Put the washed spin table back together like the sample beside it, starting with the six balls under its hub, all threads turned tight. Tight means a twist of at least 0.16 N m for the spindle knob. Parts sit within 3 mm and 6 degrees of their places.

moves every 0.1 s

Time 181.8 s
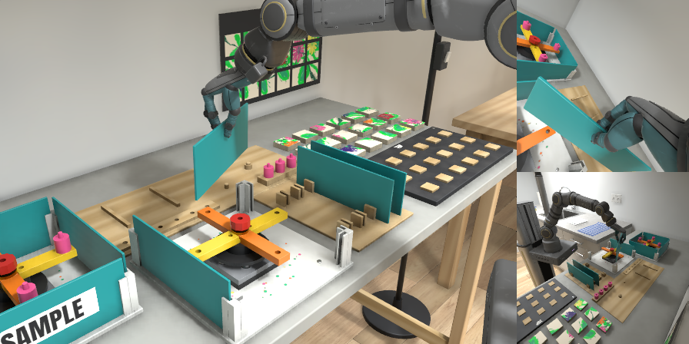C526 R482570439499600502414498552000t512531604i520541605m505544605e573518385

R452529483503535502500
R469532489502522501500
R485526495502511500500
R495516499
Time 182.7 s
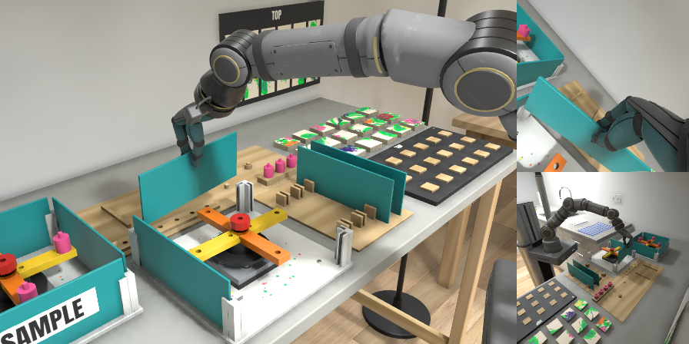C526 R471581436498600505430495572000t512531605i520542605m505544605e560528378

hold
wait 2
R498501501499509498500
R496502502498515495500
R496502502498516495500
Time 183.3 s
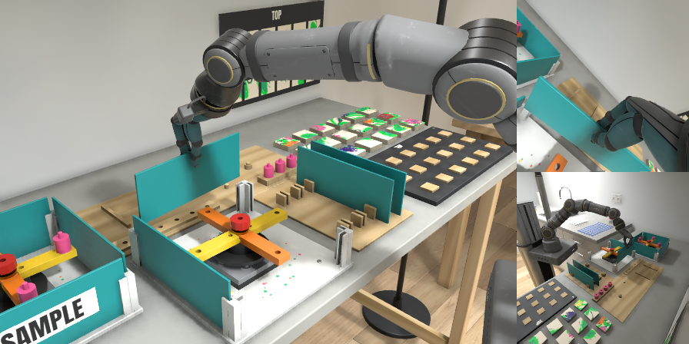C526 R471581436500600504435497576000t512531605i520542605m505544605e558530378

hold
hold
hold
R501502500
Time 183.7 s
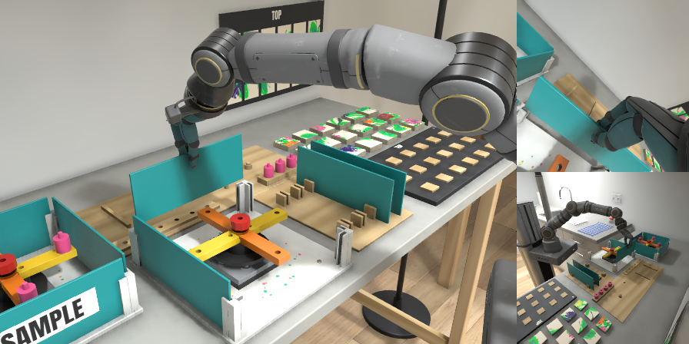C526 R470581436504600503442500581000t512531605i520542605m505544605e555533378

R500505500
R499506499
R498506499
R499505499500500501500
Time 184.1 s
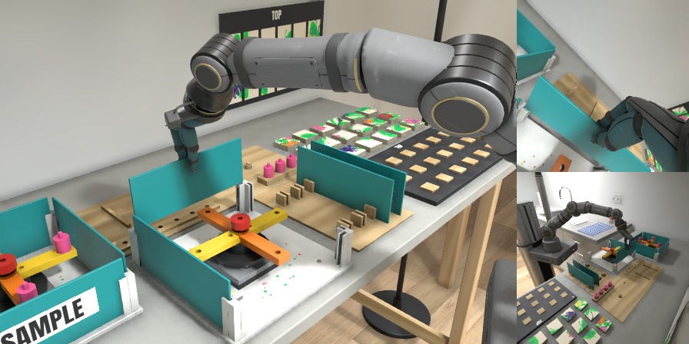C526 R470583436504600503442500581000t512531605i520542605m505544605e555534378

R500505500499500502500
R502507501t505517493
R502508502
R502506502499500501500
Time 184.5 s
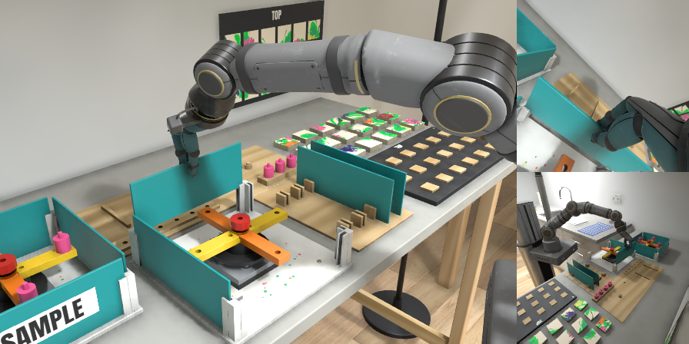C526 R470586436502600502442500581000t512532604i520542605m505545605e555533378

R501503501
hold
hold
R501507501
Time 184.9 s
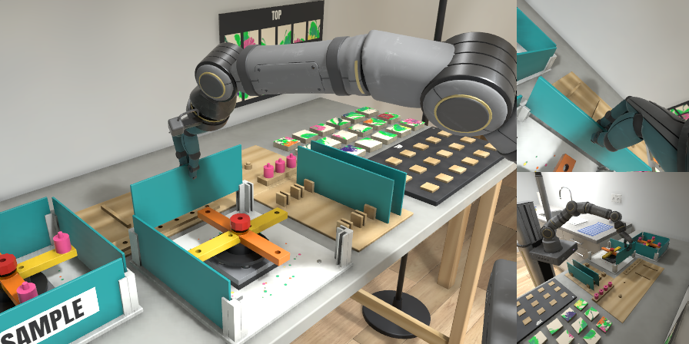C526 R470586436502600501442500581000t512532604i520542606m505545605e555533378

R501516501e497504496
R501525501499499500500e495507495
R501529500e495508495
R501527500e495507497
